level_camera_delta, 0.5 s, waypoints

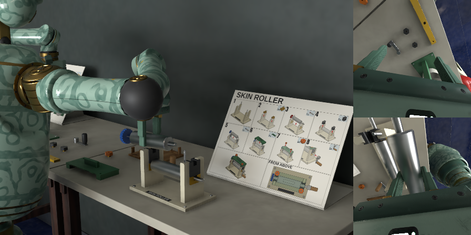R -79 362 1260, -1 100 0, -71 -1 -70, 40. L -478 314 1767, 1 100 -1, -100 1 1, 110. Base. Camera 547, 0 23 97, 100 1 0

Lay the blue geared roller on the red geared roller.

R546506552508500507490 L500500500 B500500500
